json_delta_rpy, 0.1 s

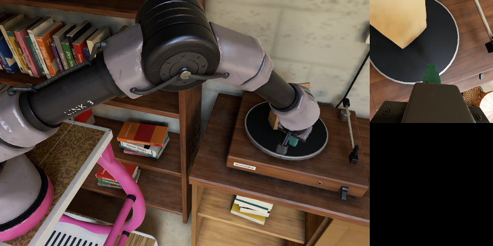R 850 355 41, 18 42 -89, 92 -40 0, 0. Camera 706 -307 708, -21 68 -70, 96 29 -1

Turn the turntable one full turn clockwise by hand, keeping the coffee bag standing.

{"arm": {"position": {"x": 17.7, "y": 5.5, "z": -3.4}, "rotation": {"roll": 0.3, "pitch": -0.1, "yaw": 3.1}}}
